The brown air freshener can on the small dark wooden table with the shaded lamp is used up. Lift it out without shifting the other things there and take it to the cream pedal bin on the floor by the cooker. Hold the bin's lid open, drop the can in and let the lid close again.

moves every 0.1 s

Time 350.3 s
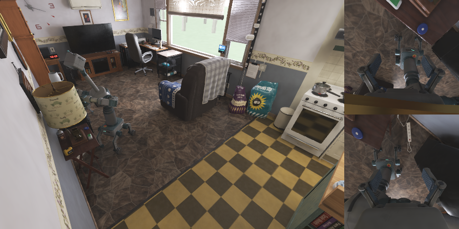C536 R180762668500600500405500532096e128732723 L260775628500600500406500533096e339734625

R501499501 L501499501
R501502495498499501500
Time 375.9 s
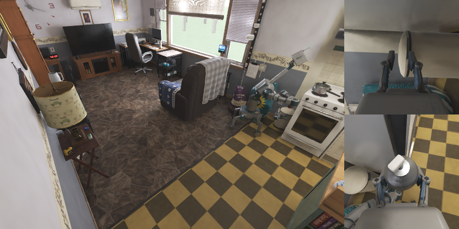C536 R962821754562564455441500419060e916781700 L999906796595500532500600500035e955841824

L519513510
L517508509499500500497
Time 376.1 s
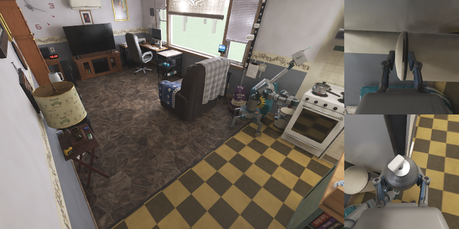C536 R962821754562564455441500419060e916781700 L999911798595500532500600500033e953844826

L515503507499500500494
L513500506
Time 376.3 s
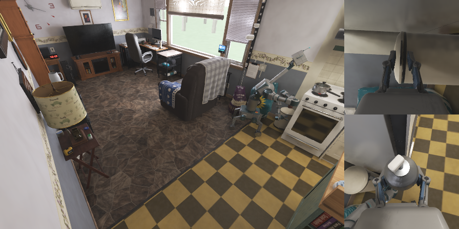C536 R962821754562564455441500419060e916781700 L999912799595500532501600500028e953845827

L512498505
L508497503
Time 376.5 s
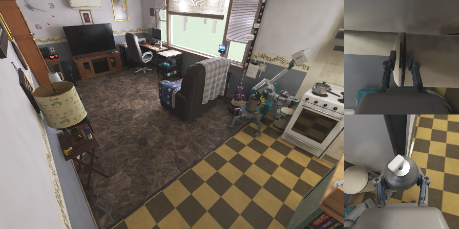C536 R962821754562564455441500419060e916781700 L999912801595500532500600500027e954845828

hold
hold
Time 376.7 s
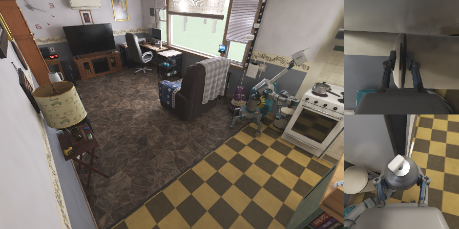C536 R962821754562564455441500419060e916781700 L999912801595500532500600500028e954845828

L499498502500501500472
hold
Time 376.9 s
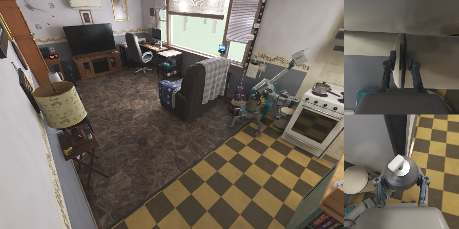C536 R962821754562564455441500419060e916781700 L999912801595500532500600500028e954845828

L500497501500500500500
hold
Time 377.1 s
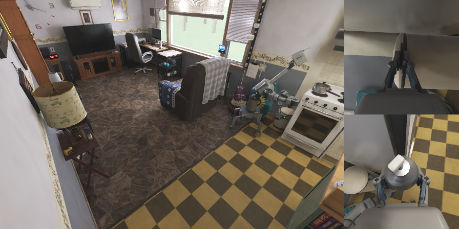C536 R961821754562564455441500419060e916781700 L999911801595499532501600500004e955845828

hold
hold
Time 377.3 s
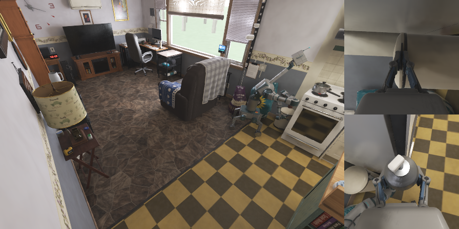C536 R961821754562564455441500419060e916781700 L999911801595499532501600500004e955845828

hold
hold
L499496501498500501500
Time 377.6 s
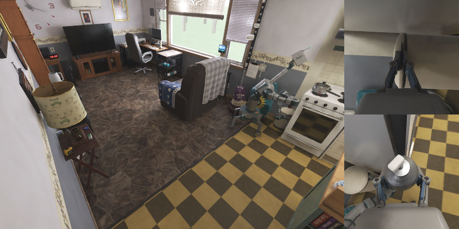C536 R961821754562564455441500419060e916781700 L999911801595499532501600500004e955845828

L499488501495500503500
L500477502491500505500
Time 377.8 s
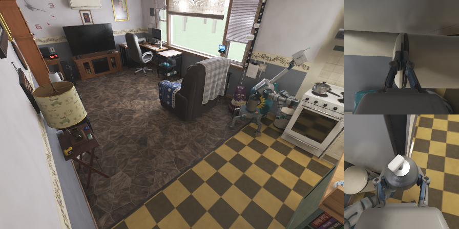C536 R962821754562564455441500419060e916781700 L999910801595502531498600498004e959842829

L502467503488500506500
L504462505486500506500
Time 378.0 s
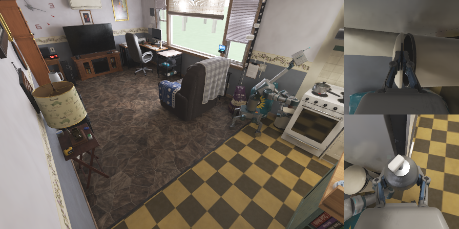C536 R962821754562564455441500419060e916781700 L999902802594512530492599487004e968832831

L506459508485499507500
L508458511485499507500
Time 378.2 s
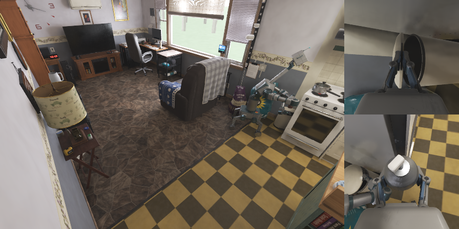C536 R962821754562564455441500419060e916781700 L999893803593521529485596476004e977822835

L509459513485499507500
L510460516485499508500
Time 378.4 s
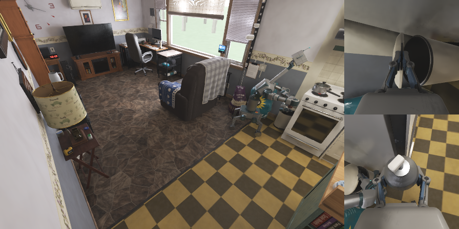C536 R962821754562564455441500419060e916781700 L999885806592530526480592465004e984813842

L512461518484500508500
R501501505500499500500 L513462521484499508500
